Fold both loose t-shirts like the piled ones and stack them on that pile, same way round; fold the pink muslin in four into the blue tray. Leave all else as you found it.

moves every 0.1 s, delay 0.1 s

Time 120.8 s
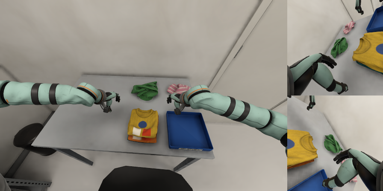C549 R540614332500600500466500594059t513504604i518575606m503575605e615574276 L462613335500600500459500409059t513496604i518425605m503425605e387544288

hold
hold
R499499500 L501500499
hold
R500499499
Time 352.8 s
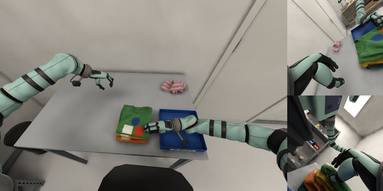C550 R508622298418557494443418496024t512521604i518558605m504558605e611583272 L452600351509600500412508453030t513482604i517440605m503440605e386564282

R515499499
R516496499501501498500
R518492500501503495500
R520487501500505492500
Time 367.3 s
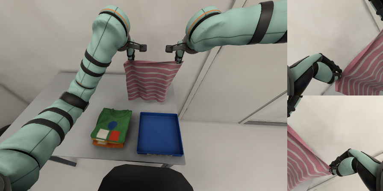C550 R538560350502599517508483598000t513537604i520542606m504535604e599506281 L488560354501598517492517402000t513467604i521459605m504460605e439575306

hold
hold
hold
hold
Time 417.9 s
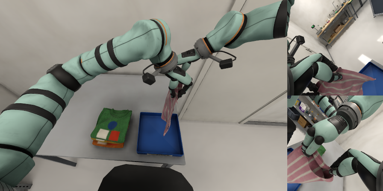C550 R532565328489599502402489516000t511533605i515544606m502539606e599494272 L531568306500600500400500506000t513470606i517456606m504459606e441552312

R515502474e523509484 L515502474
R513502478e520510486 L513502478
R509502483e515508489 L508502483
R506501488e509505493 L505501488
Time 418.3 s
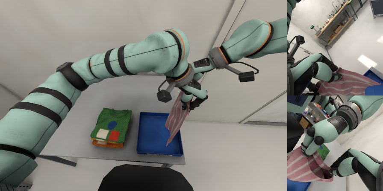C550 R539567317489599502402489516000t511533605i515544606m502539606e610497263 L538569295500600500400500506000t513470606i517456606m504459606e448551313

R502500494e504503498 L502500494
Rt502514496i502490497m502495498
Rt502510497i502492497m502496498 L498499499
hold
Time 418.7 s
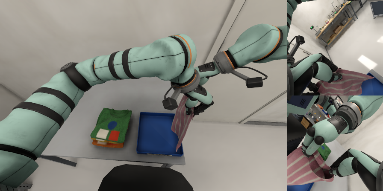C550 R541568314489599502402489516000t512533605i515544606m502540606e613499261 L540570293500600500400500506000t513470606i517456606m504459606e450551312

hold
hold
R499499499
hold
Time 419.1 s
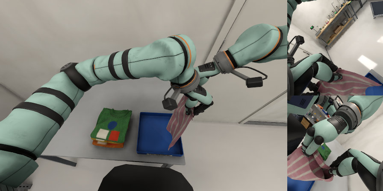C550 R541568314489599502402489516000t513533605i517544606m503540606e613498261 L540570292500600500400500506000t513470606i517456606m504459606e450551312

hold
hold
hold
hold
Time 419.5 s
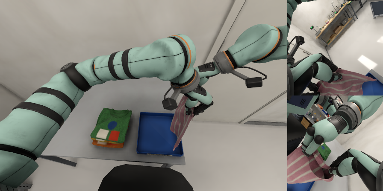C550 R541568314489599502402489516000t513533605i517544606m503540606e613499261 L539570293500600500400500506000t513470606i517456606m504459606e450551312

hold
hold
hold
hold
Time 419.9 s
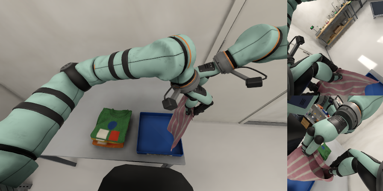C550 R541568314489599502402489516000t513533605i517544606m503540606e613499261 L539570293500600500400500506000t513470606i517456606m504459606e450551312

hold
hold
hold
hold
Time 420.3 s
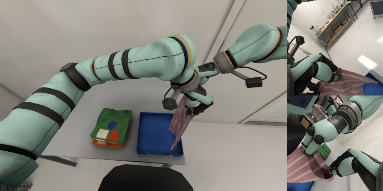C550 R541568314489599502402489516000t513533605i517544606m503540606e613499261 L539570293500600500400500506000t513470606i517456606m504459606e450551312

hold
hold
hold
hold
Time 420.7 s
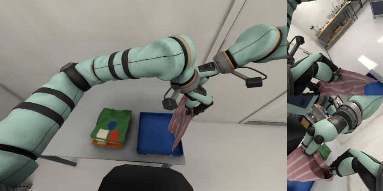C550 R541568314489599502402489516000t513533605i517544606m503540606e613499261 L539570293500600500400500506000t513470606i517456606m504459606e450551312

hold
hold
hold
hold
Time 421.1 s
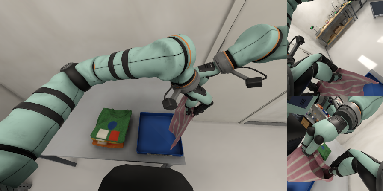C550 R541568314489599502402489516000t513533605i517544606m503540606e613499261 L539570293500600500400500506000t513470606i517456606m504459606e450551312

hold
hold
hold
hold
hold
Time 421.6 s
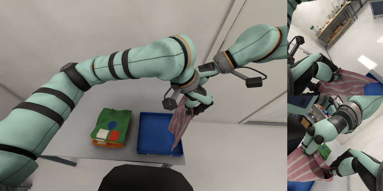C550 R541568314489599502402489516000t513533605i517544606m503540606e613499261 L539570293500600500400500506000t513470606i517456606m504459606e450551312

hold
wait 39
R504496500 L504499500
R510494500e507506496 L510498500
R515494500e511510494 L515498500
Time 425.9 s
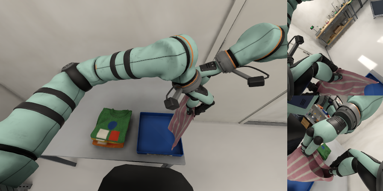C550 R543567314489599502402489515000t513533605i517544606m503540606e613499260 L541570293500600500400500506000t513470606i517456606m504459606e451551312

R519495501e511510493 L520499501
R522496501e511511492 L522499501
R522497501e512513492 L521498501
R522500500 L521500500
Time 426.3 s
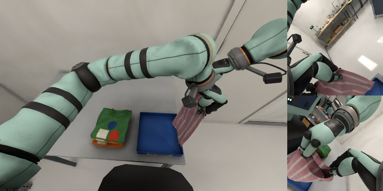C550 R552566315489599502402489516000t513533605i517544606m503540606e618503256 L550570294499600500400499506000t513470606i517456606m504459606e459550311

R522503500 L521504500
R520508499 L520510499
R517512499 L517516499
R508516499 L508519499
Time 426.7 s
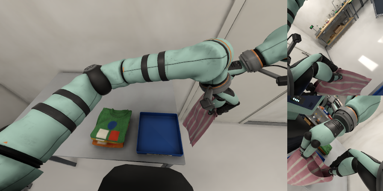C550 R561569315489599502402489516000t513533605i517544606m503540606e623508252 L560573294499600500400499506000t513470606i517456606m504459606e467551309

R499518500 L499520499
R491519500 L491520500
R486519499 L486519500
R483516499t501511496 L484516499
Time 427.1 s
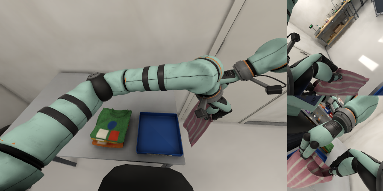C550 R561578316489599502402489515000t513533605i517544606m503540606e623510255 L559583294500600500400500506000t513470606i517456606m504459606e467558308

R481512499 L482512499
R479509499t501510497 L480509499e483513501
R477507499500500500500 L478508500
R475507499 L477507500
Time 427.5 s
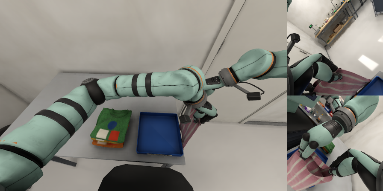C550 R552583316490599502402489516000t513533605i517544606m503540606e620510261 L551589294500600500400500506000t513470606i517456606m504459606e460564309

R474507500 L476507499
R474507500 L476507499
R475508499t501512496i500491497 L477508500
R477510499t501511496 L479509500
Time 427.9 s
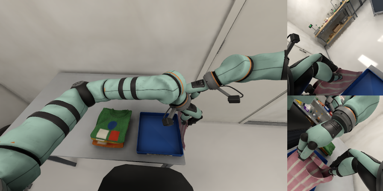C550 R542588316490599501402490515000t513533605i517544606m503540606e615510269 L541593295500600500400500506000t513470606i517456606m504459606e450567309

R478511499t500510497i499492497 L480510500
R478511500t500512496 L480511500
R478512500 L480512499e480514494
R479513499 L480513499
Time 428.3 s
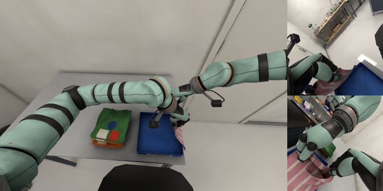C550 R532593316490599501402490515000t513532606i517542605m503540606e608511277 L533598295500600500400500506000t513470606i517456606m504459606e441571308

R480513499t501511497 L480513500
R480512500 L480512500
R480512500 L480512499
R480513499 L480513499
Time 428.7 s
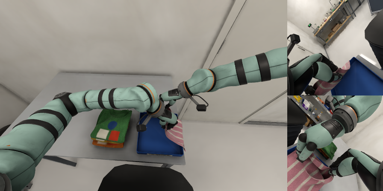C550 R523600317490599501402490515000t513532606i517542605m503540606e601513284 L524604295500600500400500506000t513470606i517456606m504459606e432577305

R481513499 L480513500
R481512500 L480513500
R481512499 L479513500
R481511499 L479513500
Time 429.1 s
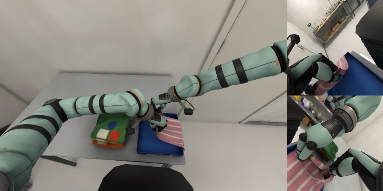C550 R515606317490599501402490515000t513532606i517542605m503540606e593516291 L515611295500600500400500506000t513470606i517456606m504459606e422581300

R481510500 L480511499e480508487
R483509499 L481509499e482507487
R485507499 L483507500
R489504499 L488505500
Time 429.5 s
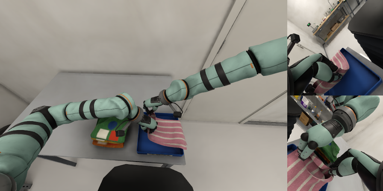C550 R507611317490599501402490515000t513532606i517542605m503540606e585519296 L507616296500600500400500506000t513470606i517456606m504459606e413584294

R492502499 L492503499
L496501499
hold
hold
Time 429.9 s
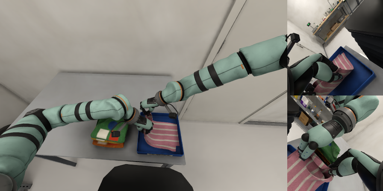C550 R504612317490599501402490516000t513532606i517542605m503540606e581520297 L503617296500600500400500506000t513470606i517456606m504459606e409584292

R500499499
hold
L501499499
hold
L501499499
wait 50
R498498499 L497499499
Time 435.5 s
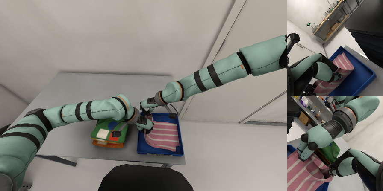C550 R504612317490599501402489515000t513532606i517543606m503540606e581520297 L504618296500600500400500506000t513470606i517456606m504459606e409585292

R495498499 L494498499
R490498500 L491497499
R487497501 L487497500
R486497501 L486497500
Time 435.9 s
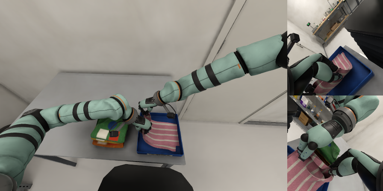C550 R502612317490599501402489516000t513532606i517543606m503540606e579520298 L501617296500600500400500506000t513470606i517456606m504459606e407584291

R487497501 L487497499
R490497500 L490498499
R494497500 L494498500
hold
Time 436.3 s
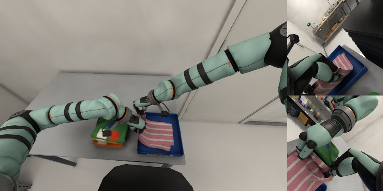C550 R496611318490599501402490515000t513532606i517543606m503540606e574520299 L496617296500600500400500506000t513470606i517456606m504459606e402582288

hold
hold
hold
hold
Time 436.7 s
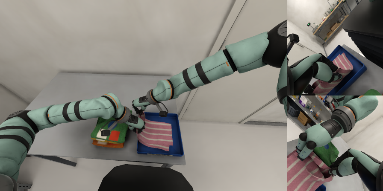C550 R495611318490599501402489515000t513532606i517543606m503540606e573520299 L495617296500600500400500506000t513470606i517456606m504459606e401581288

R501499499
R502499499
hold
hold
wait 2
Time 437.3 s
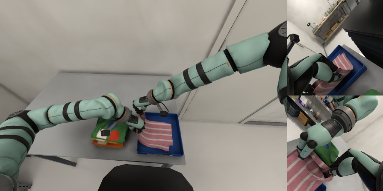C550 R496611318490599501402489516000t513532606i517543606m503540606e574520299 L495617296500600500400500506000t513470606i517456606m504459606e401581288

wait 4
L501499498
R504499498500500499500 L504499498
R509499497 L507499498500501499500
R514500497500500499500 L511500498
R517501497500500498500 L514500497500501499500
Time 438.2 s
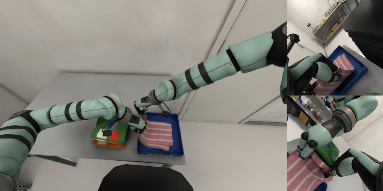C550 R499612318491600501402491516000t513532606i517543606m503540606e575519299 L497617296501600500400501507000t513470606i517456606m504459606e402582289

R519502497499500497500 L515501497500501498500
R519504497499500497500 L515502497
R518505496500500496500 L514504497500500498500
R517507496500500496500 L514505497500501497500
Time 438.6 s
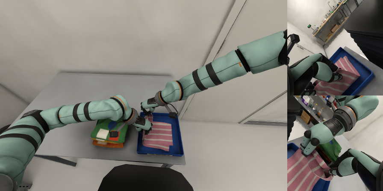C550 R507614317495600501401495516000t513532606i517543606m503540606e579518297 L504618295503600500400503508000t513470606i517456606m504459606e407585291

R516510496499500496500 L513507496500501497500e511514496
R516512496499500496500 L513509496500501498500
R516513496499500496500 L513510496500501498500
R515514497499500496500 L513510496500500497500
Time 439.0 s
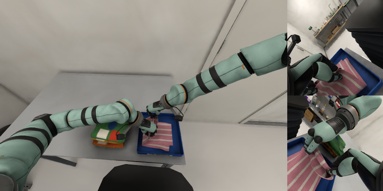C550 R514619316501600500401501516000t513532606i517543606m503540606e580519297 L510622294507600499401507510000t513470606i517456606m504459606e412590290

R515513497500500496500 L512509496500500497500
R515512497500500496500 L512509496501501498500
R515512496500500497500 L512510497501501498500
R515513497500500497500 L512510497500501497500
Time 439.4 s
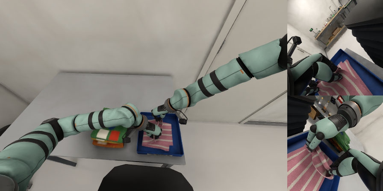C550 R521625315506600499401506516000t513532606i517543606m503540606e581521297 L515627293510599499401510511000t513470606i517456606m504459606e416595288

R513512497500500497500 L511509497
R511509497500500498500 L508508497500500498500
R508507498500500498500 L506506498
R505504498 L504503498500500499500
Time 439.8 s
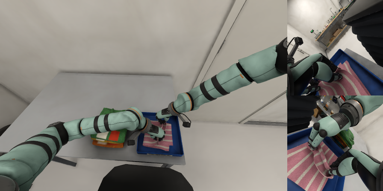C550 R526631314509600499402510516000t513532606i517543606m503540606e583524298 L520632292513599499402513511000t513470606i517456606m504459606e420599286

R502501499 L502501498
R501499499
hold
L500498499
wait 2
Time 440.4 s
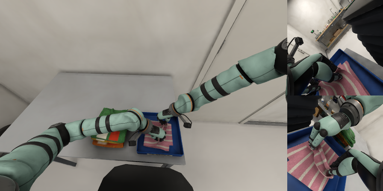C550 R528632313510599499402510516000t513532606i517543606m503540606e583524298 L521633292514599499402514511000t513470606i517456606m504459606e421600285

R499499499
hold
hold
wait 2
Le498488511
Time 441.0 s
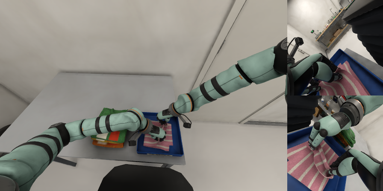C550 R527632313510599499402510516000t513532606i517543606m503540606e583524298 L521633292514599499402514511000t513470606i517456606m504459606e421600285

Le496475522
Le497470525
Le499471522
hold
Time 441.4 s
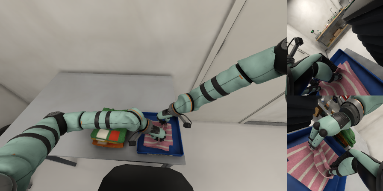C550 R527632313510599499402510516000t513532606i517543606m503540606e583524298 L521632292514599499402514511000t513470606i517456606m504459606e419591292

hold
hold
R501499499 L501499499
R506502499499500499500 L506502498500500498500
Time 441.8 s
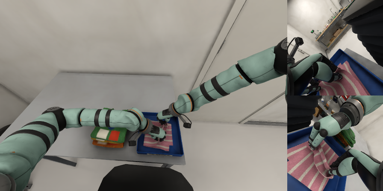C550 R527632313510599499402510516000t513532606i517543606m503540606e583524298 L521633292514599499402514511000t513470606i517456606m504459606e419587295

R511505498499500497500 L510504498500500497500
R511506497 L511505498500500497500
R509506497500500498500 L509505497500500497500
R508506497 L505506497500500497500
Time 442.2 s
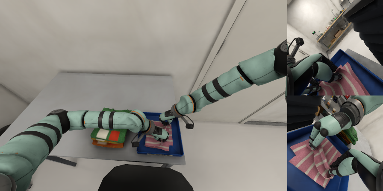C550 R532634313513599498402513516000t513532606i517543606m503540606e583525298 L525635291518598498402518511000t513470606i517456606m504459606e422590294

R506506498 L503506498
R504506499 L502505498500500499500
R502506499 L501505498
R501503499
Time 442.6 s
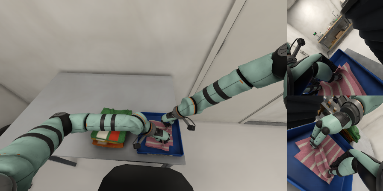C550 R534638312514599497402514516000t513532606i517543606m503540606e585528298 L526638291520598498403520511000t513470606i517456606m504459607e423593293

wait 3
L500499499
hold
hold
R501499499m500496498 L501498499t501482493
R502499499t500506498i500499499m500501499 L502498499t501489496i500504498m500501498
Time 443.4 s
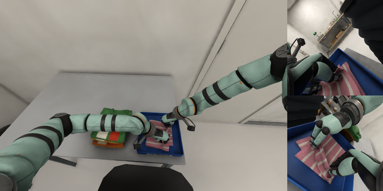C550 R534638312514599497402514516000t513532606i517543606m503540606e585529298 L526639291520598498403520511000t513470606i517456606m504459607e423593292

R502499499t500496499i501509501m500511500 L502499498t500502499i501493500m499490499
R502498498t500489499i500515500m500517500 L503499498t500511499i501487499m500483499
R503498498t500488499i500516500m500514500 L503498499t500513499i501484499
R503498499m500510499 L503498499i500489500m500489500
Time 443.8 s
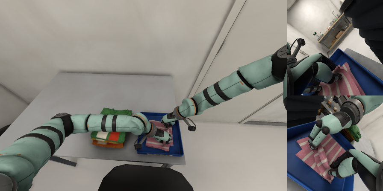C550 R535639312514599497402514516007t513529605i518548607m503549606e586529298 L528639291520598498403520511009t513472605i517450605m503450606e424594292

R503498499t500496500i500505499 L503498498t500505500i500495500m500495500
R503498499 L503498498t500501500
R502497499 L503498499500500501500
R502496499 L503497499
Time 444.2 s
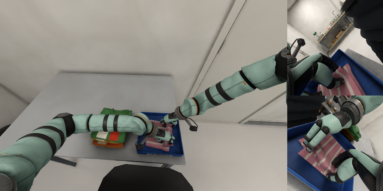C550 R537638312514599498402514516026t513520605i517559605m503558605e587528297 L529638291520598498403520511029t513482604i518440605m504440606e425594293

R502494499500500501500 L503494498501500502500
R502490499 L503490498501500503500
R502487499501500502500 L503487499500500503500
R502484499501500503500 L502484499500500504500
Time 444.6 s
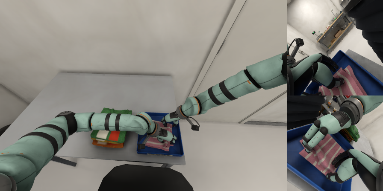C550 R538636312513599498402513516026t513520605i517559605m503559605e589527296 L530636290517599499402517511029t513481604i518440605m504440606e428593294

R502482500501500504500 L501482498501500504500
R503481501500501504500 L500481498501499504500
R504480503500502504500 L499479498500498504500
R503479503501502504500 L498479498500497504500
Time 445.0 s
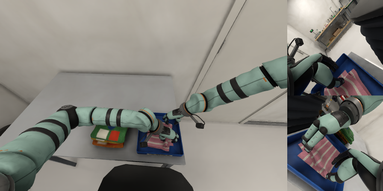C550 R539629313508600499402508516026t513520605i517559605m503559605e596524292 L531629290511599499401511511029t513481604i518440605m504440606e430588298

R502486501501502503500 L498486498500498503500
hold
hold
hold
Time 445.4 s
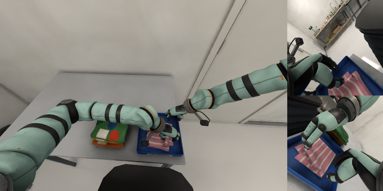C550 R540623314503600499402503519026t513520605i517559605m503559605e600522289 L530624290507600499401507508029t513481604i518440605m504440606e431583301

hold
hold
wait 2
L499508499500502504500t500504500i500496500m500497499
L499517498499504507500
